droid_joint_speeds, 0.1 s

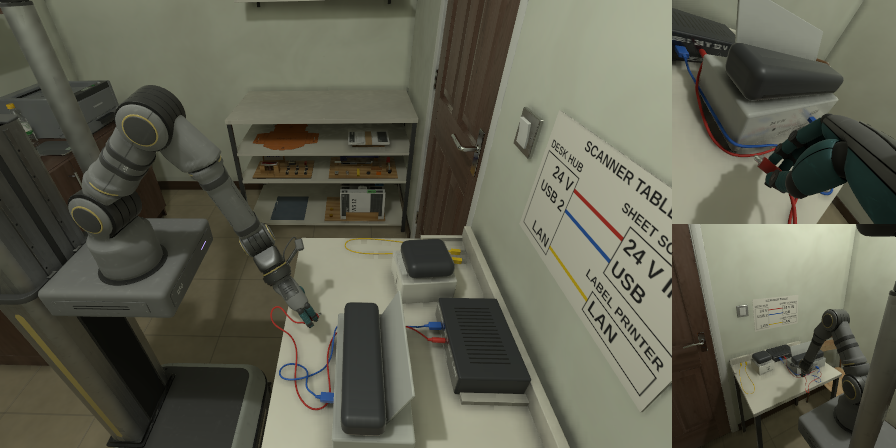R joints 11 35 11 128 62 -37 -2, 478 -69 841, 29 9 -95, 45 -89 6, 6, tips 12 31 105, 20 49 106, 5 50 105. Torso joints 578. Base. Camera 573 -597 1494, -5 81 -59, 100 4 -2

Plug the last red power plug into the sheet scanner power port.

[0.24, 0.03, -0.13, -0.20, 0.36, 0.31, 0.01, 1.00, 0.000, 0.000, 0.000, 0.000, 0.000, 0.000, 0.000, 0.000, 0.000, 0.000, 0.000, 0.000, 0.00]
